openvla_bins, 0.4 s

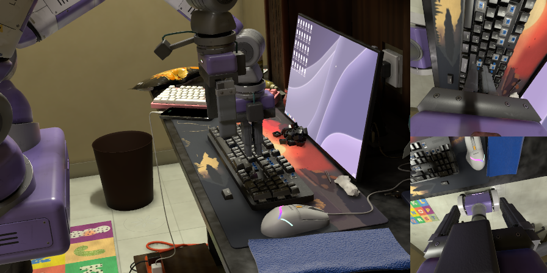R 28 -29 1181, 8 94 34, 19 33 -93, 94. L 103 27 1474, 8 93 35, 98 -15 16, 11. Camera 608, -8 -94 -35

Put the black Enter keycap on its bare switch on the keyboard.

128 128 128 128 128 128 255 105 126 121 129 139 132 81
